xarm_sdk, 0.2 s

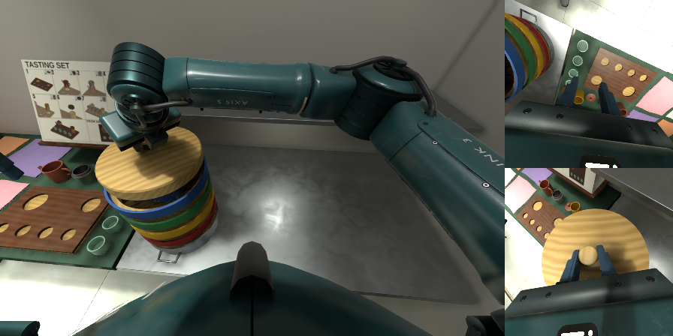R 433 230 360, 43 46 -77, 73 -68 0, 31. L 366 511 329, 1 0 -100, -7 100 0, 38. Base. Head 0 46. Camera 110 0 609, 70 0 -72, 0 -100 0
right.set_servo_cartesian([432.6, 230.3, 359.6, -179.8, -39.2, 46.9])
right.set_gripper_position(236)
left.set_servo_cartesian([366.4, 511.5, 328.5, -179.7, 0.5, -175.8])
left.set_gripper_position(296)
base.move(0.0, 0.0, 0.0)
head.move(-0.1, 45.8)

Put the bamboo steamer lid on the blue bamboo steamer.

right.set_servo_cartesian([431.7, 230.8, 354.8, -179.8, -39.2, 46.9])
right.set_gripper_position(10)
left.set_servo_cartesian([366.3, 511.5, 328.6, -179.7, 0.5, -175.8])
base.move(-0.1, -0.2, 0.0)
head.move(0.1, 45.7)
